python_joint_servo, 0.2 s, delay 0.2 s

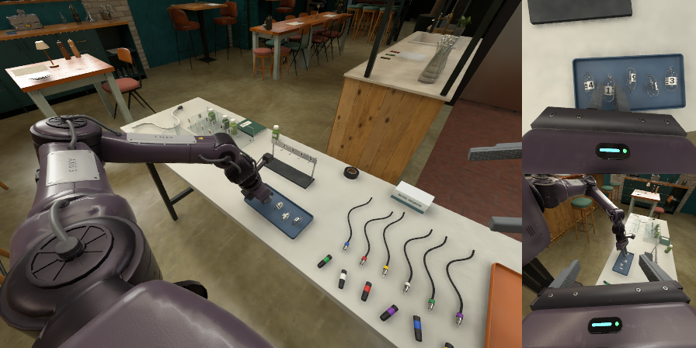R joints 97 49 -74 92 -59 60 -133, 476 -47 395, -28 88 -38, 92 36 16, 110. L joints 84 83 -104 111 -45 -14 -80, 497 365 36, 45 -9 -89, -19 -98 0, 19. Torso joints 740. Camera 118 56 607, 55 48 -68, 66 -75 0
right.servo_j([1.692, 0.858, -1.296, 1.603, -1.035, 1.053, -2.316])
right.gripper.move(0.110)
left.servo_j([1.469, 1.442, -1.810, 1.929, -0.781, -0.241, -1.389])
left.gripper.move(0.019)
torso.move(0.740)

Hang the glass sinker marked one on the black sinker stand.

left.servo_j([1.451, 1.544, -1.792, 1.963, -0.588, -0.304, -1.462])
left.gripper.move(0.015)
